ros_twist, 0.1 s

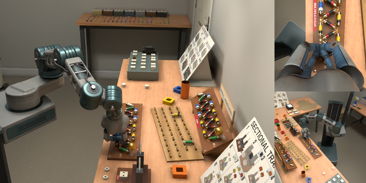R 225 -396 48, 36 27 -90, -7 -95 -31, 3, tips 0 -11 157, 12 0 157, 0 11 156, -12 0 157. Base. Camera -588 -1161 794, 70 57 -44, 63 -77 1

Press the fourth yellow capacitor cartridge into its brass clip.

twist: {linear: {x: -0.001, y: 0.000, z: 0.043}, angular: {x: 0.00, y: 0.00, z: 0.00}}
gripper: {position: 0.000}
thumb: {thumb_x: 0.000, thumb_y: -0.026, thumb_z: 0.006}
index: {index_x: 0.025, index_y: 0.000, index_z: 0.007}
middle: {middle_x: 0.000, middle_y: 0.028, middle_z: 0.008}
ring: {ring_x: -0.023, ring_y: 0.000, ring_z: 0.006}
cmd_vel: {linear: {x: 0.000, y: 0.000}, angular: {z: 0.00}}
